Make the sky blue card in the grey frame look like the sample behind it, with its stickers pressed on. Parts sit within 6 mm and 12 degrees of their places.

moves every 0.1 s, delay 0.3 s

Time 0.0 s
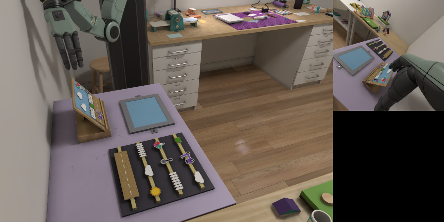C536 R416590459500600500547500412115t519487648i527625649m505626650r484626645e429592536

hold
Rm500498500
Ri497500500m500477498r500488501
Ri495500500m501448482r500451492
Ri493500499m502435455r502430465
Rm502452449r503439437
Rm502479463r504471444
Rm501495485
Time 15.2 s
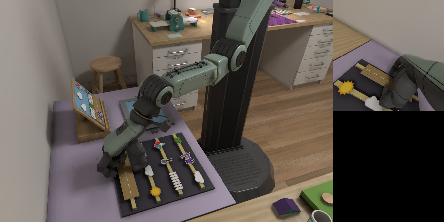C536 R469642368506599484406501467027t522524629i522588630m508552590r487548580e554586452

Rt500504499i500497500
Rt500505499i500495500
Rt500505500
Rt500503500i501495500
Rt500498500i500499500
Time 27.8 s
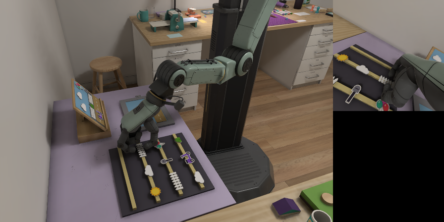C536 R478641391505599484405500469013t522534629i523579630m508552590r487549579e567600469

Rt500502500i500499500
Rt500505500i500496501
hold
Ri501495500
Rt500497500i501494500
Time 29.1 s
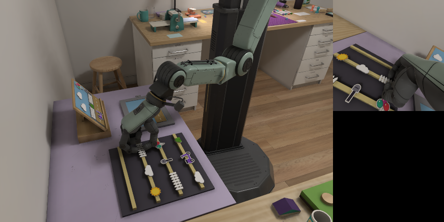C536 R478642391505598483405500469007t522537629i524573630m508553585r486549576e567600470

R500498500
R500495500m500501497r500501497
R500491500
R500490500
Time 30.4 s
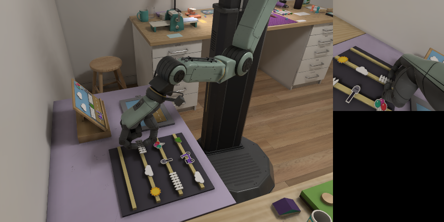C536 R479638393506598484405500469007t522537629i524573630m508554578r486550569e567600471

R508501551501501497500
R508504551501500497500
R508507548501500497500
R506512536
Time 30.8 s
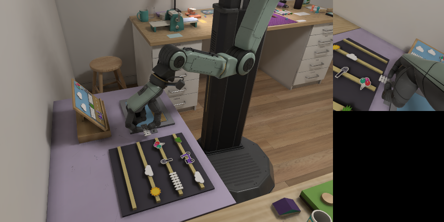C536 R481637413508598484405503470007t522537629i524573630m508554578r486550569e573605481

R503514520501501499500
R501510508
R500504502
hold
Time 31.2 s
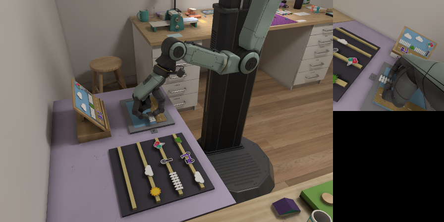C536 R485640433512598484405507471007t522537629i524573630m508554578r486550569e580608489

hold
R500502500
R500504499t501503499r500501500
Rt500501500i500499500
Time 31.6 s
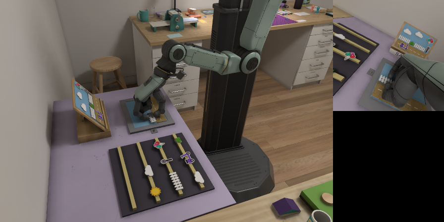C536 R485642435512598485404507472007t522537629i524573630m508554578r486550569e581608490

R500501500t500499500i500501500r500499500
Rr500499500
Rt500498500i500502500
Rt500497500i499505500m500499504r500499503
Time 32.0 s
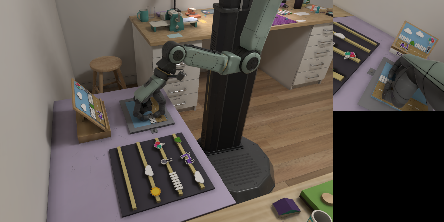C536 R485644435512598485404507472007t522537629i524573630m508554578r486551569e581608490

Rm500500507r500499507
Rt500499500m500500507
Rm500500507r500500506
Rm500499505r500500504
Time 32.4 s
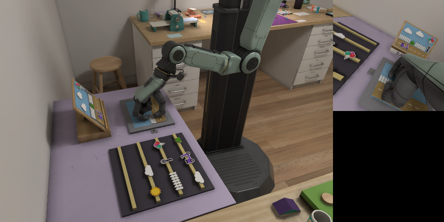C536 R485644435512598485404507472011t522535629i523576630m508553580r486549571e582608490

hold
Rm500500502
Rr500500501
R500499500
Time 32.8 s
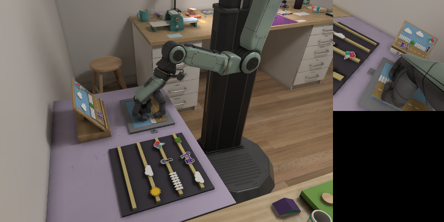C536 R485644435512598485404507472012t522534629i523578631m508552588r486548579e582608490

R500497500
R500494500501500501500
R496495499504500507500
R492498497506500513500
R491500496507500516500
R492500497507500516500
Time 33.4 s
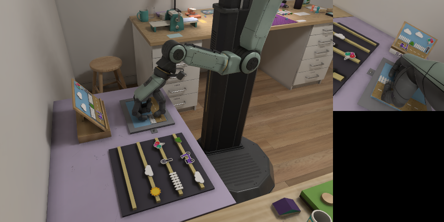C536 R485642435511598486404507472012t522534629i523578631m508552589r486548580e581608490

R496501498504500510500
R499503499
R499503500
R500502500
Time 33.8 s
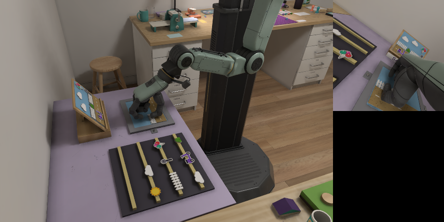C536 R481642434493600494405491472012t522534629i523578631m508552589r486548580e586609491

hold
R500501500
hold
R500502500
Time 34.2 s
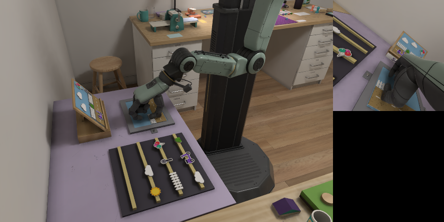C536 R480643434487599496405486471012t522534628i523578631m508552589r486548580e587609491

hold
R500503500
R500504500
R500505500t501499501
R500509500t501499502
R500510500
R500504501t501498503
R499497501t501497504
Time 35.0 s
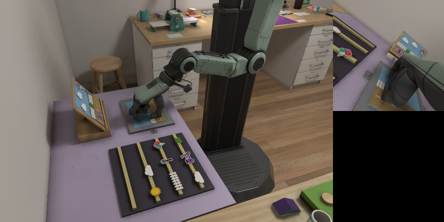C536 R480643434487599496405486471012t522535627i523578631m508552589r486548580e587609491

R498496501
R498499501t500497502
R499501501500500501500
hold
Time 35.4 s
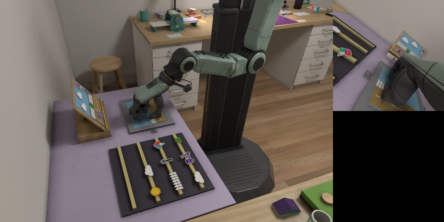C536 R480643434488599496405487471011t523535629i523578631m508552589r486548580e587609491

R500502500t499499500
hold
R500502500t499499500
R500503501
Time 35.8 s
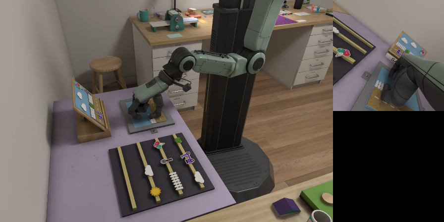C536 R479642434487599496405486471013t523533630i523578631m508552589r486548580e587609491

Rt499500500
R500504500
R500505500t498500500
R500507500
R499510500
R499512500
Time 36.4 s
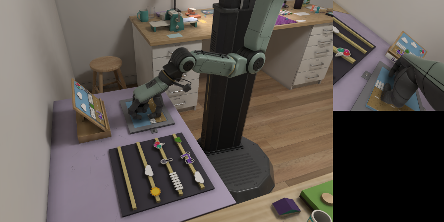C536 R479643434487599496405486471013t522533629i523578631m508552589r486548580e587609491

R500512501t500498503
hold
Rt501497504
Rt501496505
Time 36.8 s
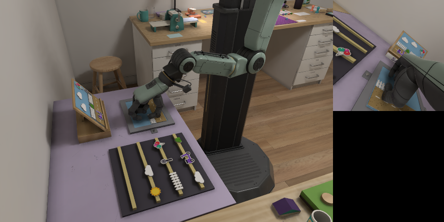C536 R479643434487599496405486471011t521536626i523578631m508552589r486548580e587609491

hold
Rt501495506
R500503500t501495506
R500493500t501494506i500501500
R502486493500500500500t501493505
R506483482499500499500t501496501
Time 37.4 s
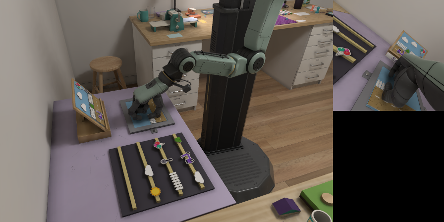C536 R479643434487599496405487471010t522536627i523578631m508552589r486548580e587609491

R511487469498500498500t500501498
R514494458497499498500t500503496
R516499452497499497500t499503497
R516500451498499496500
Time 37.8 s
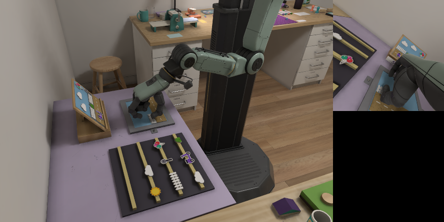C536 R481638429489599495405488472017t523530632i523579631m508553590r486548580e585609489

R516499451498499496500
R517499451497499497500
R517500452497499497500
R516500452497499496500
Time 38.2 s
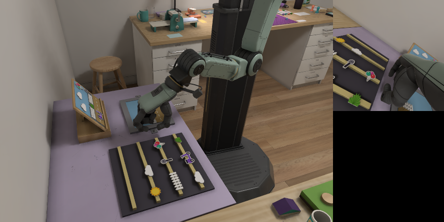C536 R487637411493599492405491471014t522533629i523579631m508553590r486548580e582607483

R516500452497499496500
R517500452497499497500
R517501452497499497500
R516502452497499496500
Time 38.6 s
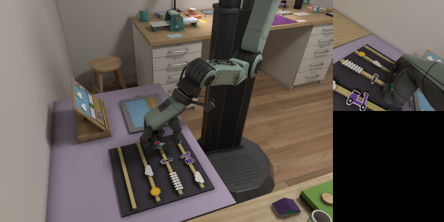C536 R495637390498599489405495470014t522533629i523579631m508553590r486548580e578604473

R513505461497500497500
R509509474498500498500
R505510488
R501508496
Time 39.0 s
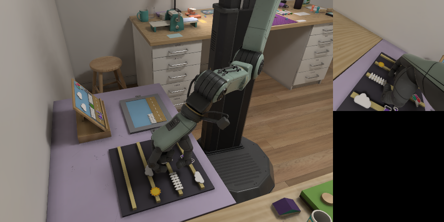C536 R504638366504599485405499469014t522533629i523579631m508553590r486548580e575599460

R500506500
hold
hold
R500500501
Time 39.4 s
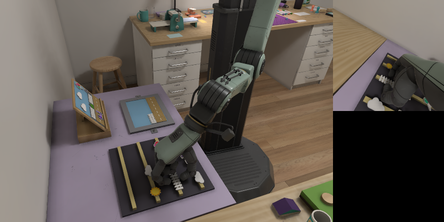C536 R506642361505599484405500469014t522533629i523579631m508553590r486548580e574597456

hold
hold
Rt500501500i500497500
Rt500505500i500495500
hold
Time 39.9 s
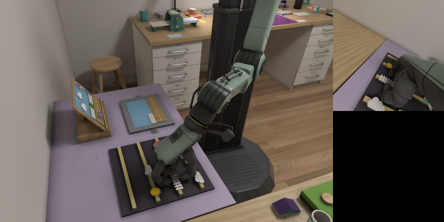C536 R506642361505599484405500469014t522533629i523579631m508553590r486548580e575597457

Ri501495500
Ri500495500
Rt500497500i500499500
Rt500499499i500498499m500500498r500500498
Rt501501498i501498498m500499496r500500496
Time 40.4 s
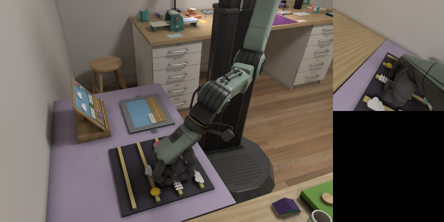C536 R506642361505599484405500469007t522537629i524575631m508553590r486548580e575597457

Rt501504498i501496498
Rm500500496r500500496
Rt500503499m500500496r500500497
Rm500500496r500500497
R500499500m500500496r500501497
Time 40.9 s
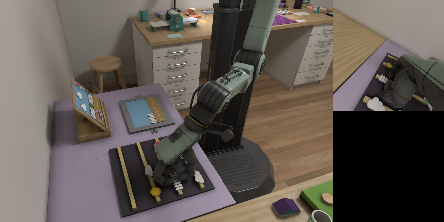C536 R506642361505599484405500469007t523537628i524573630m508552586r486548576e575597457

R500497500m500500496r500501497
R500494500
R500491500m500501498r500501498
R500491500
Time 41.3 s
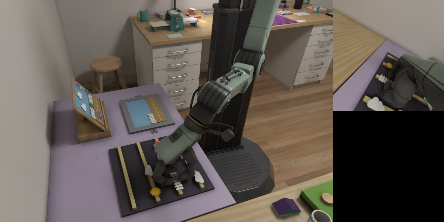C536 R506642361505599484405500469007t523537628i524573630m508552581r486549573e575597457

R500495500
hold
hold
R497497512
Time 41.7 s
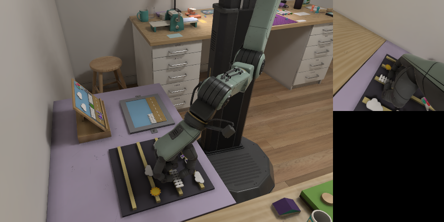C536 R506639361505599484405500469007t523537628i524573630m508553578r486550570e574597456

R493495526500500499500
R489496539
R487498546500500499500
R486500549
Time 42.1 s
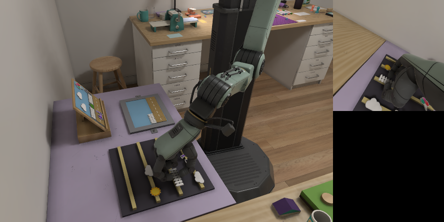C536 R505638363505599484405500469007t523537628i524573630m508553578r486550570e574598458

R486500549501500499500
R486500549501500498500
R486500549
R486501550
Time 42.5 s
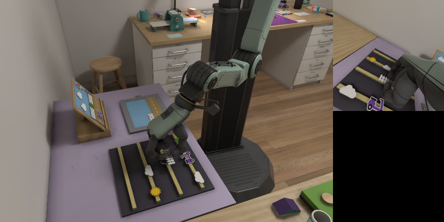C536 R500637382506598484405501469007t523537628i524573630m508553578r486550570e576603469

R486500550501500499500
R486500549
R486500549501500499500
R486501549501500498500
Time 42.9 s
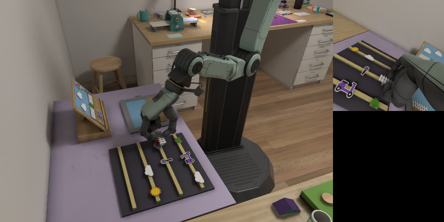C536 R493637403508598484405503469007t523537628i524573630m508553578r486550570e578606480

R486500549
R486500549501500499500
R486501550
R486503549501500499500
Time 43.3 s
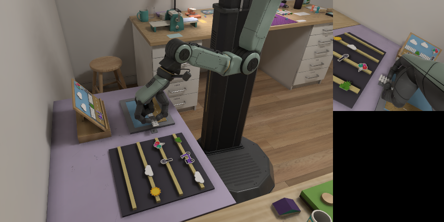C536 R487637425510598485405505469007t523537628i524573630m508553578r486550570e579607487

R487507546
R491512533501500499500
R495514519
R498509508
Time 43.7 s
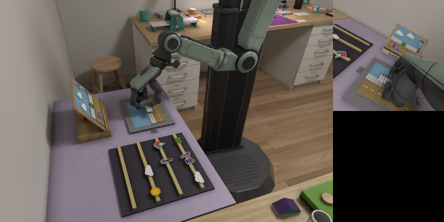C536 R481637444511598485405506469007t523537628i524573630m508553578r486550570e579608492

hold
hold
R500500499
hold
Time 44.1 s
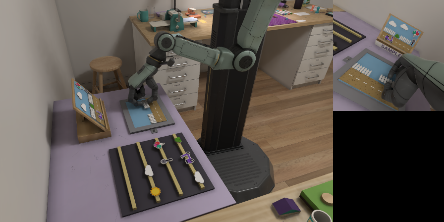C536 R477642457513598485405508469007t523537628i524573630m508553578r486550570e578608494

R500503500
R501504500i500498500
R501503500t500501500i500499500
Rt500499500i500501500
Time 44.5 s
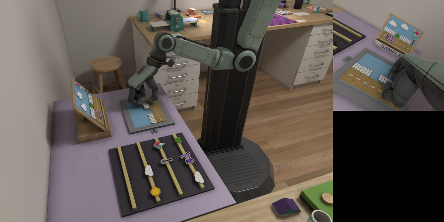C536 R477642457513598486405508469007t523537628i524573630m508553578r486550570e579608494

hold
Rt500498500i500502500
Rt500496500i499505500m500499504r500499504
Rt500498500m500500507r500499506
